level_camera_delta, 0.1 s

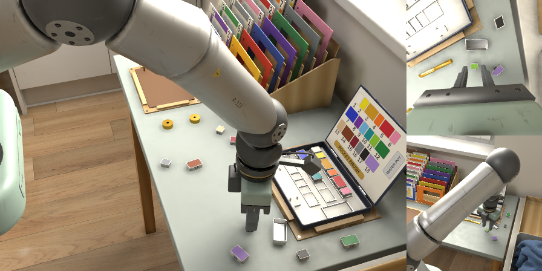R 86 689 546, 0 100 0, -6 0 -100, 30. Base. Camera 726, 0 67 74, 100 0 0

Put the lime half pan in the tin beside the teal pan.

R501505499500500500500 B500500500
